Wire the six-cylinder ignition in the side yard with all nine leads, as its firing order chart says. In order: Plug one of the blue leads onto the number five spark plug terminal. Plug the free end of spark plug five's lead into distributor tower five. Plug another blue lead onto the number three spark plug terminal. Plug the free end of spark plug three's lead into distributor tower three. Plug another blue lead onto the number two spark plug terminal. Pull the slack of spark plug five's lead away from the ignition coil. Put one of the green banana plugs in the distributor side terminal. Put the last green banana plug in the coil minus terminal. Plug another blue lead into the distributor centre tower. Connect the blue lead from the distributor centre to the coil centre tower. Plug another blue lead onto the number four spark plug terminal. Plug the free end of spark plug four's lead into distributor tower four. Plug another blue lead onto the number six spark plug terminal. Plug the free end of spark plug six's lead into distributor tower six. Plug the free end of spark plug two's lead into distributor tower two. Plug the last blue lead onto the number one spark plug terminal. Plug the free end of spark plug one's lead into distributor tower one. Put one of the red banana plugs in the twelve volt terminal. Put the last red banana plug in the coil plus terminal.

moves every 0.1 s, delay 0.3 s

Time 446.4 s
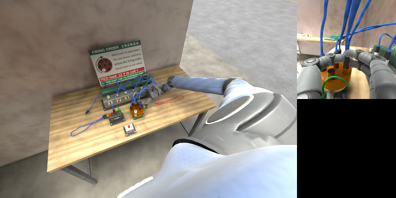C551 R477694407412498452452499588004t500484659i515505659m485516660e611624366 E462550

R501511498
hold
R499509497
hold
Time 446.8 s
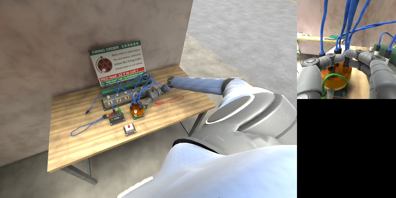C551 R477695407412498452452499588003t500484659i515505659m485515661e610624367 E462550

hold
R500504497
R500500497
R499498497
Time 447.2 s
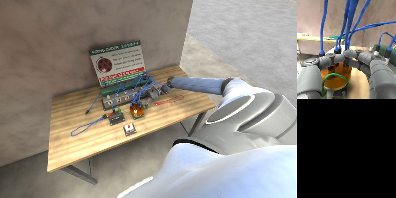C550 R477695407412499452452498588003t500484659i515505659m485515661e609624368 E462550

R499497497
hold
hold
hold
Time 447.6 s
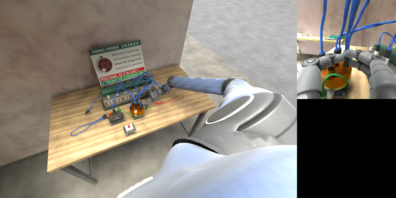C551 R478694406412499452452499588003t500484659i515505659m485516661e611624366 E462550

hold
R500499498t500517489i500489493m500484491
R500500498t500507495i500501498m500494496
Rt500495499i500514501m500504499
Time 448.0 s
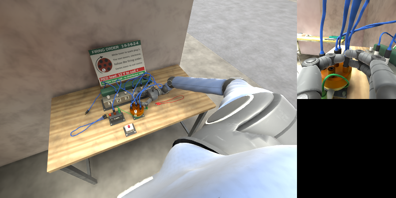C551 R478694406412498452452499588003t500484659i515505659m485516661e611624365 E462550

Rt500491500i500516501m500508499
R501498499t500490500i500517501m500508499
R503495500i500513502m500506500
R506491502t500497500i500505500m500502500
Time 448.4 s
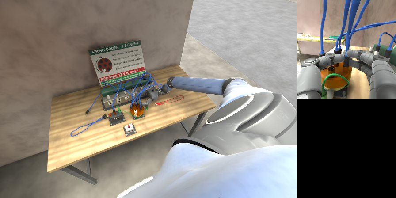C551 R478695406412498452452499588014t500481658i515514659m485519660e611624366 E462550

R510491504t500500501i500500501
R517493508t500501500i500498500
R524497512
R530500515499500499500
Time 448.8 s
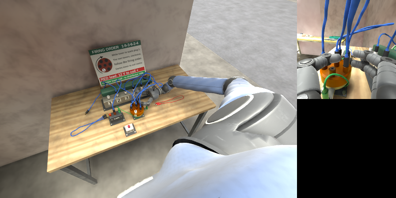C551 R482692408412498452452499588028t500474659i515525660m485524660e613622366 E462550

R534503517
R535503518500501499500
R536500518e501482510
R536498516501502499500
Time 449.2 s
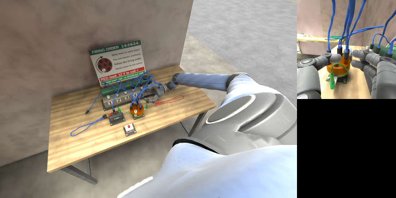C551 R493693415412499453453501588027t500475658i515524660m485524660e614617369 E462550

R536495515501503498500
R536495514501505498500
R537495514501506498500
R536494512501506498500
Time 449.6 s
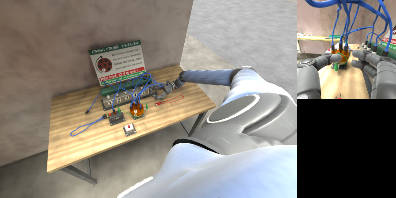C551 R510693423410501456456501590027t500475658i515524660m485524660e618609370 E462550

R534493512501506498500
R528494509501506499500
R520495506501505499500
R510497502
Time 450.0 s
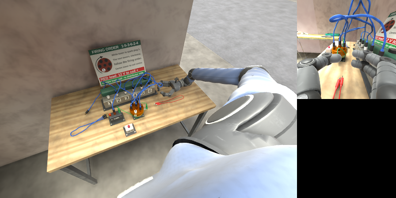C551 R526691430407505464464501593027t500475658i515524660m485524660e626606365 E462550

R503497499
hold
hold
R504498489499501500500
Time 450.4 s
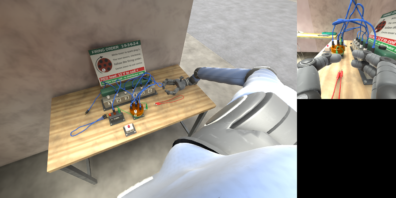C551 R531690432405506468468500595027t500475658i515524660m485524660e629605362 E462550

R508497481498502500500
R509497479497502500500
R507497481496502499500
R504496482496503499500
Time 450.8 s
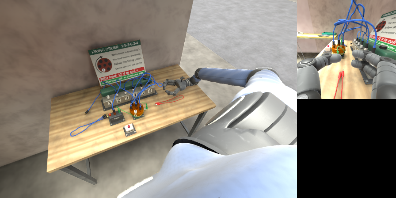C551 R533690429405506469469502595026t500475658i515524660m485524660e633606358 E462550

R503496483496503500500
R504496483496502500500
R504496483496502499500
R504496481496503499500
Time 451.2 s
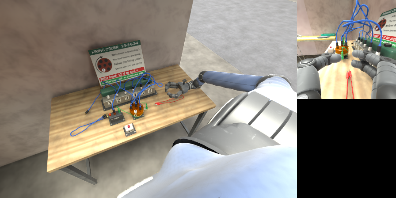C551 R535689422404505473473508596026t500475658i515524660m485524660e640609349 E462550

R504496479495504500500
R503495479494504500500
R503495479494504500500
R502495478494504500500
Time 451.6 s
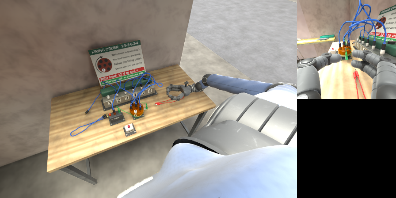C551 R537688414403505478479516596026t500475658i515524660m485524660e647612338 E462550

R502495473492505500500
R502494468490506500500
R499493463489506500500
R490492460489507500500
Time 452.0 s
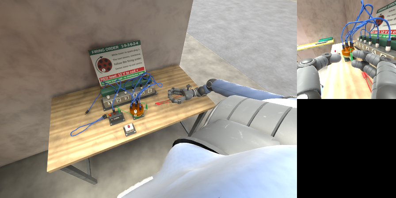C551 R538686403401503485486527595026t500475658i515524660m485524660e653619321 E462550

R480492459490507500500
R472491461492506500500
R467492464494505499500
R463493468496504498500
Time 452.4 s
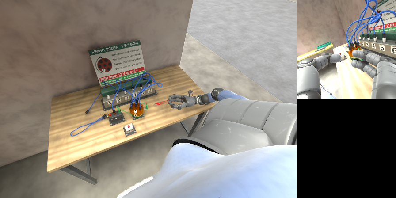C551 R533684389400503493495541591026t500475658i515524660m485524660e655630295 E462550

R461494471497504498500
R459495473498503497500
R457495474499503497500
R457494476500503497500
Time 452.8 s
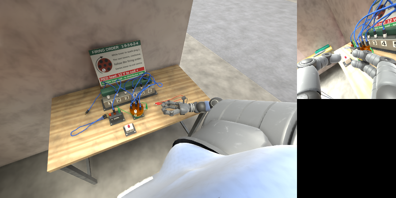C551 R518681375400505500503548588026t500475658i515524660m485524660e651641276 E462550

R456494477500502497500
R455494478500502496500
R455495479501502496500
R454495480501502496500
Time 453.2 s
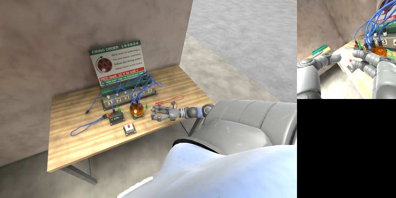C550 R496679364401510505509548587026t500475658i515524660m485524660e644649269 E462550

R454495481501502496500
R454495481502501495500
R453495481502501495500
R453496482502501495500
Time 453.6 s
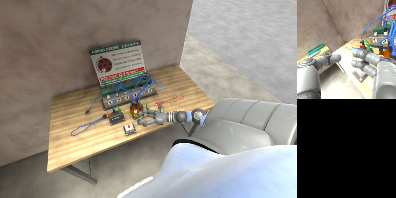C551 R479677357402515508514547587026t500475658i515524660m485524660e635658267 E462550

R453496482502501495500
R454495483502502495500
R454496484502502494500
R453496484503502494500
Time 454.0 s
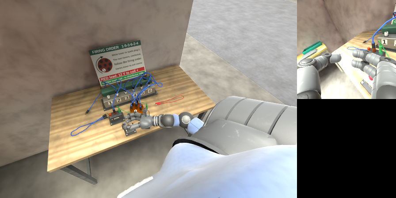C551 R458676349403522510519543588026t500475658i515524660m485524660e623668269 E462550

R453496486503502493500
R453496487503502492500
R453497488503502492500
R453498490503503492500
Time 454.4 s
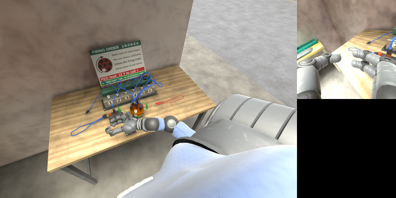C550 R435675343406532515527536589026t500475658i515524660m485524660e605679271 E462550

R454498492503504491500
R454498494503504489500
R455499498504505488500
R457500501505506488500
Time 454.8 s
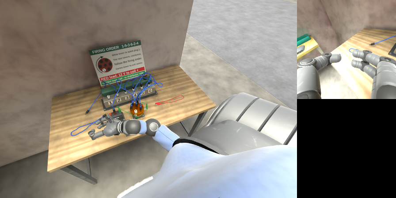C551 R417675340411541521535529589026t500475658i515524660m485524660e582689271 E462550

R462500503505506488500
R472501504504506490500
R481501505503505492500
R483501506503505493500e488498543
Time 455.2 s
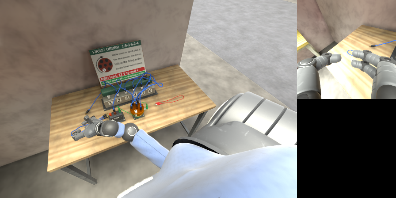C550 R398676341422554531546517587026t500475658i515524660m485524660e554694268 E462550

R484502507503505493500e494494571
R487503507503504493500e493490574
R491503507503504494500e489489562
R492501505503504495500
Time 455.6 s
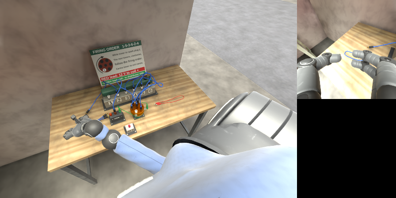C550 R390677345432562539554506584026t500475658i515524660m485524660e547693285 E462550

R492501504502503495500
R492501507502503494500
R491501506502503494500e476474563
R492501508502504494500e474470560
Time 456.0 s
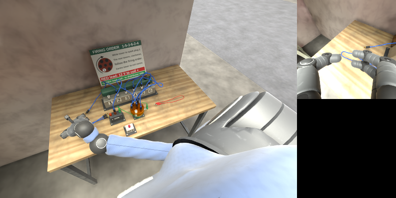C551 R386679348439566545558499581026t500475658i515524660m485524660e542687313 E462550

R493502506502504495500e473468554
R495501507502504495500
R496501508502503494500
R495500508502503494500
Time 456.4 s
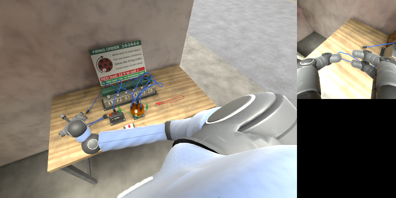C551 R384680351446567550562492578026t500475658i515524660m485524660e532673341 E462550

R495501508502504494500
R496501508502504494500e483474524
R496501507502503494500e489484513
R494504514502506493500e483483511
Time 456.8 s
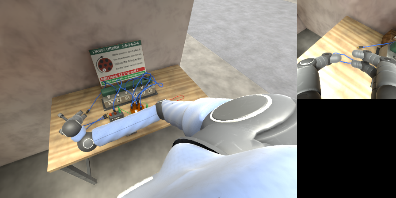C551 R382682357454569556566484574026t500475658i515524660m485524660e520653364 E462550

R491509526503512490500e471479510
R490514534503518489500e465482504
R491516537501521492500e465491495
R493517535498524497500
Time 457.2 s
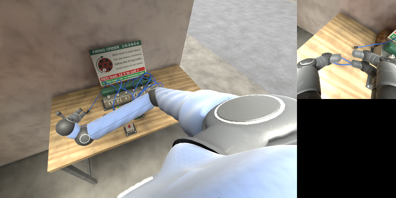C551 R380685365469571564571473565026t500475658i515524660m485524660e509640373 E462550

R495517533497527501500
R496517531496529504500
R498518528495530507500
R499518525495531510500
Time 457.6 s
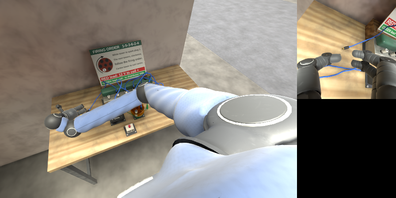C551 R378695384501573568590470531026t500475658i515524660m485524660e495637370 E462550

R500518522496532511500
R501517519496533511500e479514474
R502516517497534511500e479512474
R503515516498534511500e474506475
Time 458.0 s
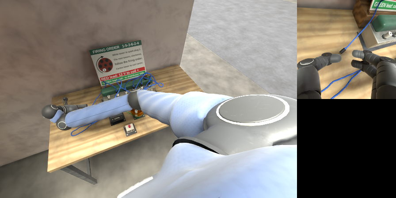C551 R378702394519579558598483492026t500475658i515524660m485524660e485641360 E462550

R502513514498534510500
R503513510498530508500
R503510507499524505500
R502505504500516503500
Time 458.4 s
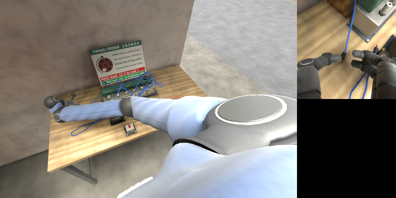C551 R380710402531586540582496443026t500475658i515524660m485524660e474643351 E462550

R501500501
hold
R501498499501500500500
hold
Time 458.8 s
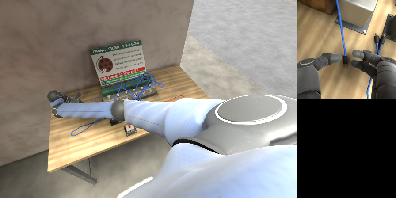C551 R381714404536588530565499424026t500475658i515524660m485524660e468642346 E462550

hold
hold
hold
R500496499
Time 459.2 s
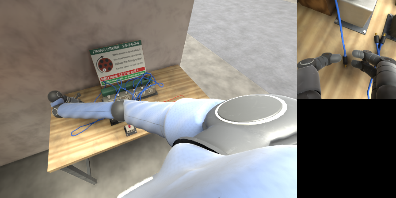C551 R381714404536588531565500424026t500475658i515524660m485524660e468642346 E462550

hold
hold
hold
R499505500500495500500
R498512501500491500500
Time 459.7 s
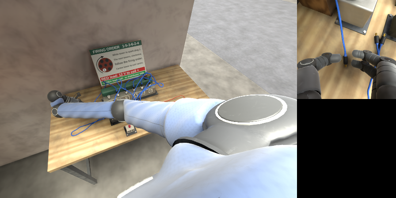C551 R381713404536588531565500424026t500475658i515524660m485524660e468642346 E462550

R499515499501492500500
R500514499501495500500
R500511498
R500506498
